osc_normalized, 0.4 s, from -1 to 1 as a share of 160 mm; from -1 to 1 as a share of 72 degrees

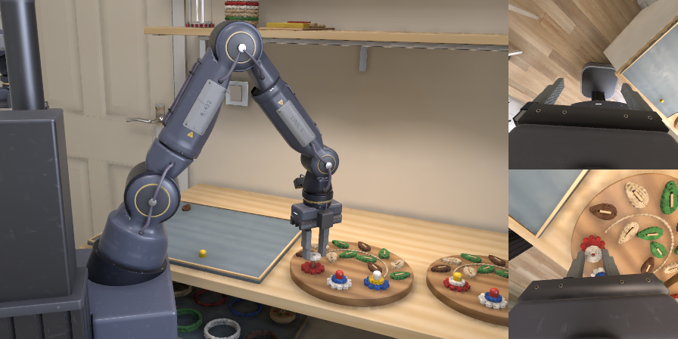R 72 -566 67, 0 0 -100, 25 -97 0, 33. L 431 112 291, 0 0 -100, 0 -100 0, 110. Base. Camera -940 -178 582, 93 -22 -28, -23 -97 2

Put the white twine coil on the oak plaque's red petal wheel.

[0.005, 0.003, -0.025, 0.000, 0.000, 0.000, 0.55, 0.000, 0.000, 0.000, 0.000, 0.000, 0.000, -1.00, 0.000, 0.000, 0.000]
